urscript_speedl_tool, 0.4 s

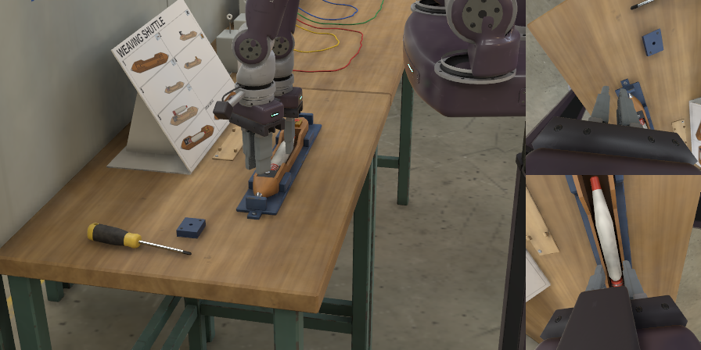R 10 730 1652, 1 100 0, 97 -1 -26, 34. L -28 660 1416, 0 100 0, -66 0 75, 18. Base. Camera 793, -1 43 90, 100 3 0

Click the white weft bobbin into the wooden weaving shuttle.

speedl(in_tool([0.043, 0.076, -0.193, 0.00, 0.00, 0.00]), a=5) # right
rq_move(162) # right
speedl(in_tool([0.000, 0.000, 0.000, 0.00, 0.00, 0.00]), a=5) # left
rq_move(206) # left
set_base([0.000, 0.000, 0.000])
